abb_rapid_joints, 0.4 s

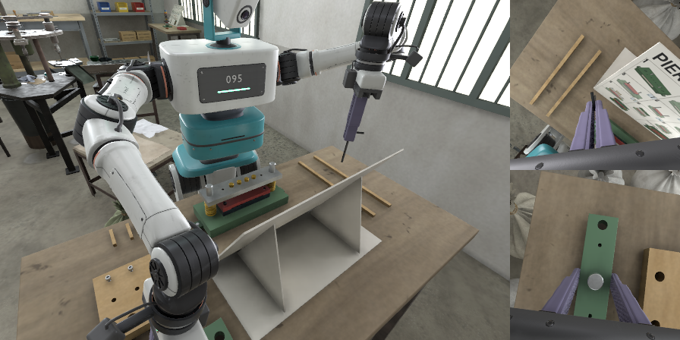R joints 96 19 -119 38 -79 81 100, 647 -331 28, 2 -25 -97, -99 -13 1, 56. L joints 117 47 -89 105 113 -104 -64, 413 211 237, 0 -1 -100, 83 -56 0, 4. Torso joints 309. Base. Camera 836 -284 539, -72 38 -58, 44 90 4
T_ROB_R: MoveAbsJ [96.0,18.8,-119.4,38.3,-79.4,80.9,100.3], vmax, fine, tool0;
T_ROB_R: g_MoveTo 55.9;
T_ROB_L: MoveAbsJ [116.6,47.4,-89.3,104.6,113.1,-104.1,-63.8], vmax, fine, tool0;
T_ROB_L: g_MoveTo 4.2;
Set_torso [308.6];
Set_base [0.0,0.0,0.0];

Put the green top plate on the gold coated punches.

T_ROB_R: MoveAbsJ [111.9,30.8,-121.3,64.1,-78.7,86.6,110.2], vmax, fine, tool0;
T_ROB_R: g_MoveTo 45.7;
T_ROB_L: MoveAbsJ [116.7,47.6,-89.3,104.9,113.1,-104.1,-63.6], vmax, fine, tool0;
T_ROB_L: g_MoveTo 0.0;
